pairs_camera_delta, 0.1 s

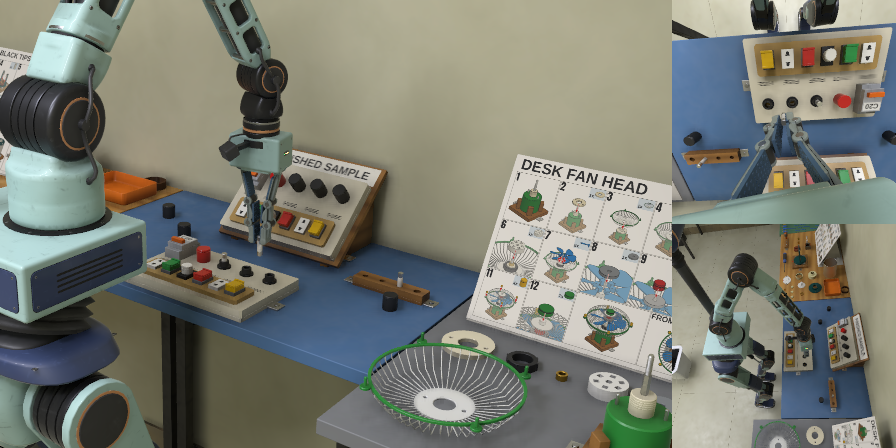R -135 13 1647, -4 93 36, -93 -17 33, 8. Base. Camera 704, 5 -93 -35

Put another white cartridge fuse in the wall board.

position x=-21 y=+12 z=+3 rotation rx=+0.0 ry=-3.4 rz=-0.8 grip=-8
